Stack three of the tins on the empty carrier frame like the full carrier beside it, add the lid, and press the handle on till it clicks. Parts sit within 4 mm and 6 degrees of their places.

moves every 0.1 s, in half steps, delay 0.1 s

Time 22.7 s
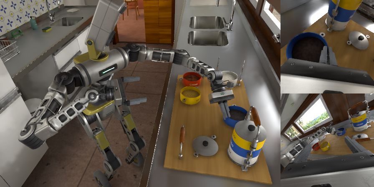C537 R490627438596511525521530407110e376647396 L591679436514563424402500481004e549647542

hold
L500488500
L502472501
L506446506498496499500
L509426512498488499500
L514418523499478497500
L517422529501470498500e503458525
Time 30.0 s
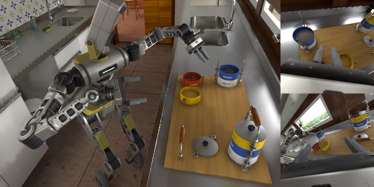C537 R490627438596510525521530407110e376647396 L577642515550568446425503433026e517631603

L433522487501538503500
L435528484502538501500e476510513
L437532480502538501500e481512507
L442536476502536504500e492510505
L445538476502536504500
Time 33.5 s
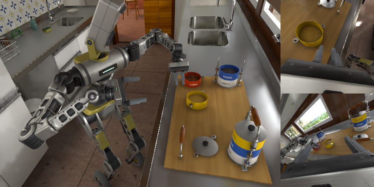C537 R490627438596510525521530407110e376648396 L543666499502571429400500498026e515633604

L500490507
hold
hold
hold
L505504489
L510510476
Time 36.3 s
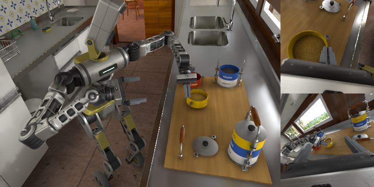C537 R490627438596511525521530407110e376648396 L551671477504571429400499494004e535632586

L524424498499476497500
L532432498500468500500
L536438498500464500500
L540442499498462499500
L542446500498462499500
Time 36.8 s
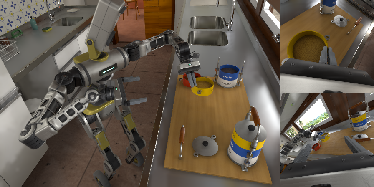C537 R490627438596511525521530407110e376648396 L561654476526571434407499463004e537630583

L545448504500462500500
L548448506501464498500
L550452507501464498500
L550454510500462500500
L554458512498462499500e512482472
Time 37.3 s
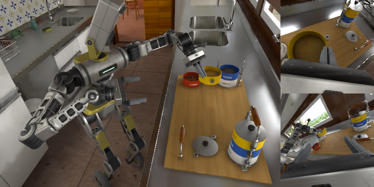C537 R490627438596511525521530407110e376648396 L573642478544571446423499436004e542628576

L556460515499464497500
L557462518501464498500
L556466520500462500500
L558470521500462500500
L559474526501462498500
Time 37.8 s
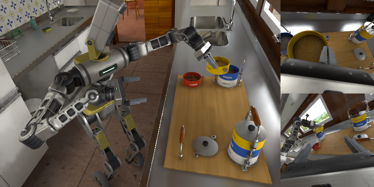C537 R490627438596511525521530407110e376648396 L588632483560571464450499414004e545623568

L560478529501464498500
L558482531501464498500
L557484533500462500500
L557488537500462500500
L556492539501462498500
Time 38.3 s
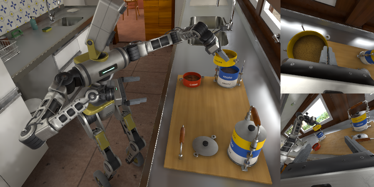C537 R490627438596511525521530407110e376648396 L606628493569571489486499401004e547621561

L555496540501464498500e504486479
L554500542500464500500
L551504543500462500500
L550508545501462498500
L551510547503468499500
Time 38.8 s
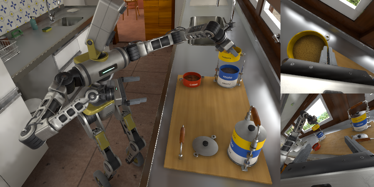C537 R490627438596511525521530407110e376648396 L619629503569571512518499402004e548618554

L552514550503474499500
L541514541500484500500
L524510526500494500500
L512502512
hold
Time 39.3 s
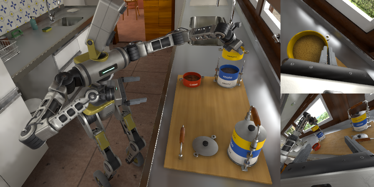C537 R490627438596511525521530407110e376648396 L628632512567571521530499405004e548619553

hold
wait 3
L497508501
L497522501
L500540500502500501500
L500548500
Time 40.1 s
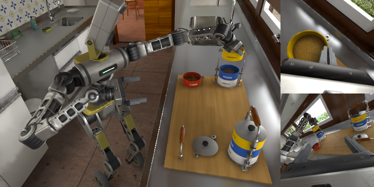C537 R490627438596511525521530407110e376648396 L628635512567571521530499405004e548621554

L498544499
L498534499502500501500
L500534500
L500538500
L499540502
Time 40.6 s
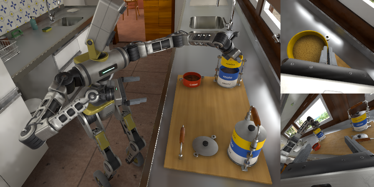C537 R490627438596511525521530407110e376648396 L628646512567572521530500405004e548625556

L499536502
L497528501
L500518500
L500510500
hold
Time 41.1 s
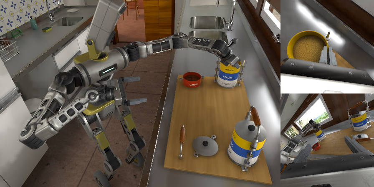C537 R490627438596511525521530407110e376648396 L628654512567571521530500405004e548627557

hold
L500504500499500502514
hold
hold
hold
hold
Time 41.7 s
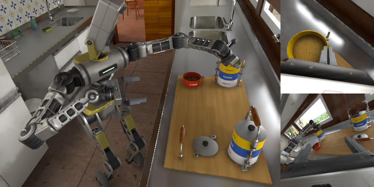C537 R490627438596510525521530407110e376648396 L628654512567571521530499405004e548627558

hold
hold
hold
L492490498
L484478495
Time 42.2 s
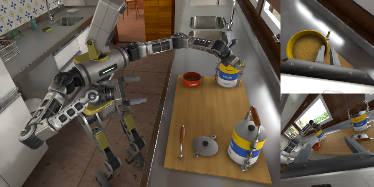C537 R490627438596511525521530407110e376648396 L627653512567572521530500405018e548627558

L475458487
L469442481500502500500e500474493
L468424469500508500500
L469414458499514502500
L470414449499524502500
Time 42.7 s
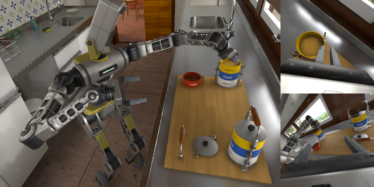C537 R490627438596511525521530407110e376648396 L620637505568572517525499403018e548621555

L470416445499532502500
L471418440499536502500
L472424434498536503500
L469430427498536503500
L470434423499536502500
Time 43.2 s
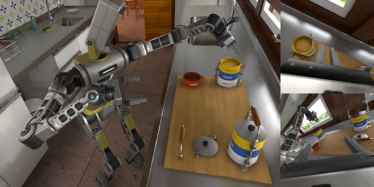C537 R490627438596511525521530407110e376648396 L612616488567574494493498400018e547613547

L470440419500538500500
L469446413500538500522
L467456408498536499500
L467464405497536501500
L466476402498538499500
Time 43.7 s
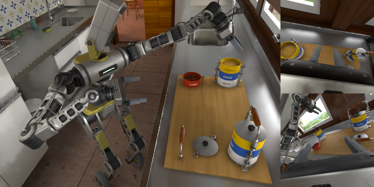C537 R490627438596511525521530407110e376648396 L603602464561574471459497409040e545605533

L465486399498538499500
L466500398498536499500
L465510399498536499500
L465524404499536497500
L466534407498538496500
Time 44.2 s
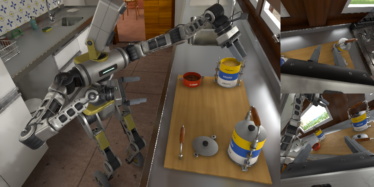C537 R490627438596511525521530407110e376648396 L593603437548573451431498428040e541604517

L462546412497538498500
L461554418497536498500
L461564429495536497500
L460572438495536497500
L461578448495536497500
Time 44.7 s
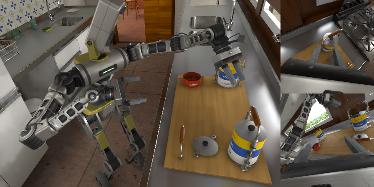C537 R490627438596511525521530407110e376648396 L583619416530570435410498456040e542614511

L457582455495538497500
L457586467495538497500
L456590476494536499500
L454592486494536499500
L454592495494536499500
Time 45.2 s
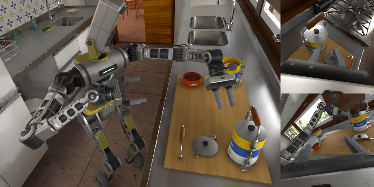C537 R490627438596511525521530407110e376648396 L571642408508566425401499489040e545630513

L455592505494534499500
L453592511496532500500
L457586516498524499500
L465574519498514499500
L475554515
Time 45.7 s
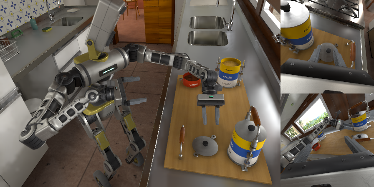C537 R490627438596511525521530407110e376648396 L560666411490563423401500513040e547645521

L484536511499504502500
L491516506
L499506502500500500500
hold
hold
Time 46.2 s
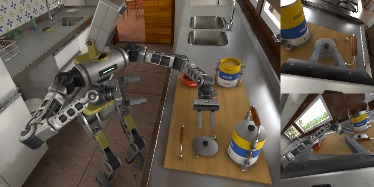C537 R490627438596511525521530407110e376648396 L558671412489563423401500515040e547648524

hold
hold
L500508493
L498520485
L494536471
L492546463
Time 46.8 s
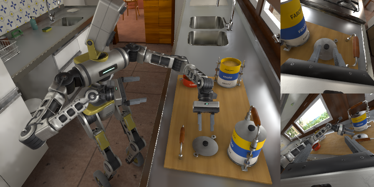C537 R490627438596511525521530407110e376648396 L557674409488563423401500515040e546650521

L494546464
L497540470
L497528477
L496520484
L498510492
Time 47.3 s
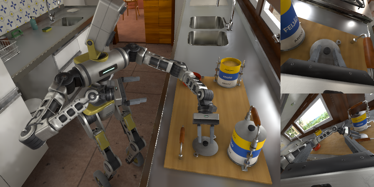C537 R490627438596511525521530407110e376648396 L556684401488563423401500515040e542653513

L501504498
hold
hold
L500500500500500500460
hold
hold
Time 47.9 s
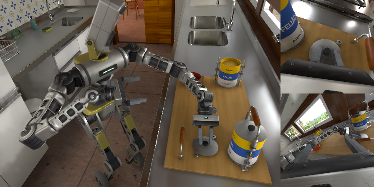C537 R490627438596511525521530407110e376648396 L556684401489563423401500515023e542653513

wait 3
L500486500
L500468500
L505440508500496500500
L512420519500490500500
L520408529500480500500
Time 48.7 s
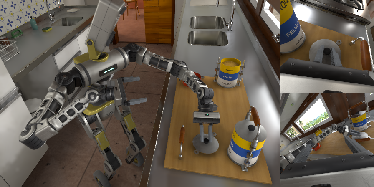C537 R490627438596511525521530407110e376648396 L557675402490563423401500512023e544648515

L527410537500470500500e523448540
L532416543500464500500
L535426550500462500500
L538436556500462500500
L543440561500462500500
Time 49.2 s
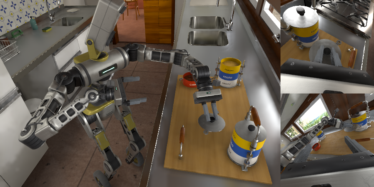C537 R490627438596510525521530407110e376648396 L566652415517563424402501479023e549636526

L547446566499462502500
L548452571499460502500
L549460574500460500500
L549464577500462500500
L551470578502462501500
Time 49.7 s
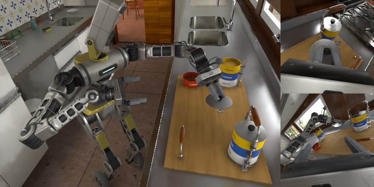C537 R490627438596511525521530407110e376648396 L577640433540563433414500449023e550631538

L550474580502462501500
L549476581500462500500
L550480584500462500500
L549484586501460498500e496486537
L549488586501460498500
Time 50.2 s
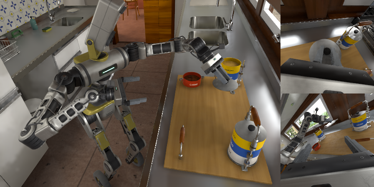C537 R490627438596511525521530407110e376648396 L591634455561563452438500422023e550628548

L549492586500462500500
L548494587500462500500
L547494589500462500500
L545496588500462500500
L545500588500460500500
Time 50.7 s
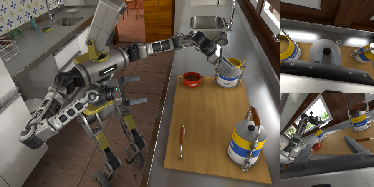C537 R490627438596511525521530407110e376648396 L605632481575563479473500404023e549627556

L545502588500460500500
L542504589500462500500
L539504589501462498500
L540506592501462498500
L539508594500464500500
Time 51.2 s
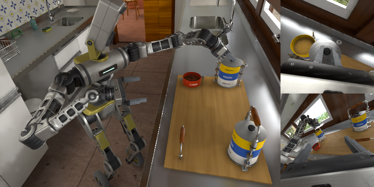C537 R490627438596511525521530407110e376648396 L615632503578562504506500400023e547628562

L537510593500470500500
L532510585502478501500
L525508562500488500500
L515504537
L506502518
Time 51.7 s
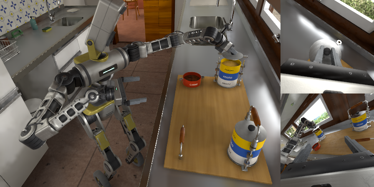C537 R490627438596511525521530407110e376648396 L624635525575563520526500403023e545629568

hold
hold
L499498497
Le501494498
hold
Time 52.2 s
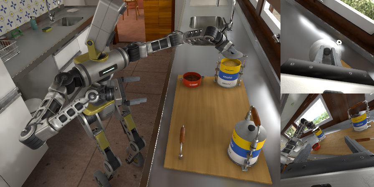C537 R490627438596511525521530407110e376648396 L624635525575563520526500403023e545629569

L500504500
L500514500
L500522500502500501500
L500528500
L500530500
